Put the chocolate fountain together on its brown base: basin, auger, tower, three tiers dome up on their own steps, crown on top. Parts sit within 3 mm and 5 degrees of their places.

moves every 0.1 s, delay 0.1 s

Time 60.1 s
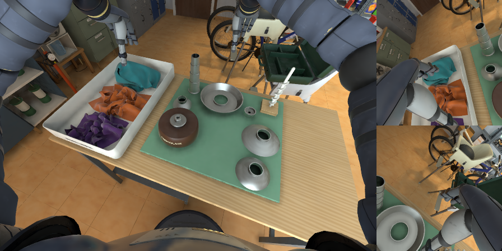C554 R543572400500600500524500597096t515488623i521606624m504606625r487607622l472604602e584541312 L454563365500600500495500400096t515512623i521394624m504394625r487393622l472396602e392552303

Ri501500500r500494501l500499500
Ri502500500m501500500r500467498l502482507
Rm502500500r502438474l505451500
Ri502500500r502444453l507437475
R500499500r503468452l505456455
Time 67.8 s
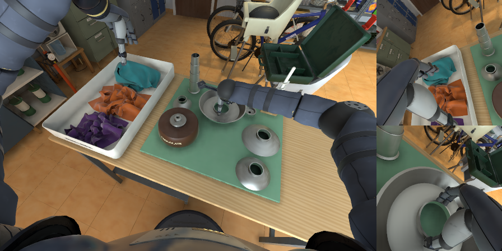C554 R540637378499600500538500593073t515502625i524589626m506589625r490540560l479540555e593571305 L454562365500600500495500400096t515512623i521394624m504394625r487393622l472396602e392552303

R486465492500484500500e509480500
R477470488500484500500
R469477484500485500500r500501498l500501498
R461483480500486500500
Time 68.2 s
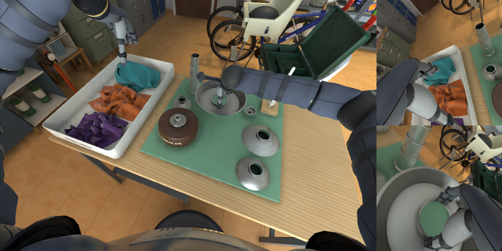C554 R532621374500600500513500599073t515502625i524589626m506589625r490541558l478541552e596562305 L454562365500600500495500400096t515512623i521394624m504394625r487393622l472396602e392552303

R457489477500488500500
R455493477500490500500r500502499e481497510
R455497477500490500500e477498511
R455498476500490500500e474499511
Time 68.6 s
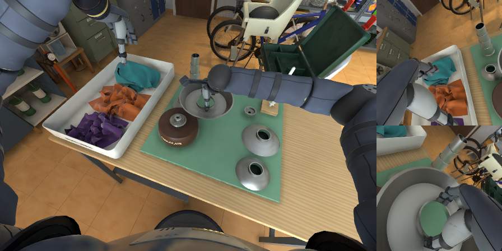C554 R513617364500600501495499600073t515502625i524589626m506589625r490542556l478542551e588561309 L454562365500600500495500400096t515512623i521394624m504394625r487393622l472396602e392552303

R456499476499491500500
R458499478500492500500
R465503481500493500500
R474508486500495500500
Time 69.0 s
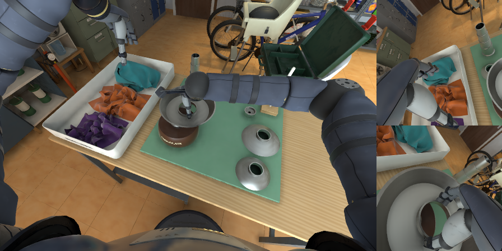C554 R494617354500600500482500598073t515502625i524589626m506589625r490543556l478542551e577563313 L454562365500600500495500400096t515512623i521394624m504394625r487393622l472396602e392552303

R485513492500497501500
R494517497
R500514499500500500500
R501506500
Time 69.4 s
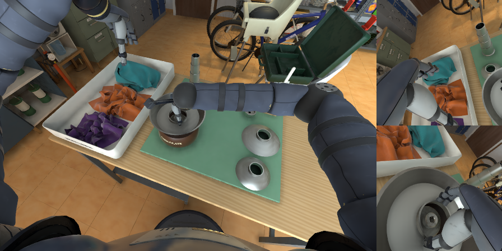C554 R489623351500600500478500598073t515502625i524589626m506589625r490543556l478542551e574567313 L454562365500600500495500400096t515512623i521394624m504394625r487393622l472396602e392552303

Re499497501
hold
hold
R499503500
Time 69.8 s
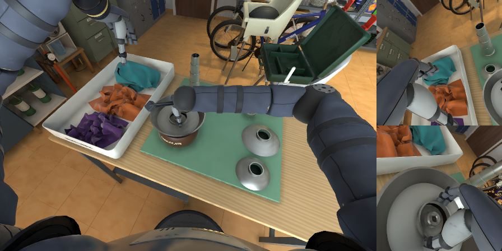C554 R489624351500600500478500598073t515502625i524589626m506589625r490543556l478542551e574566313 L454562365500600500495500400096t515512623i521394624m504394625r487393622l472396602e392552303

R499507500
R500509500
R500508500
R500508499
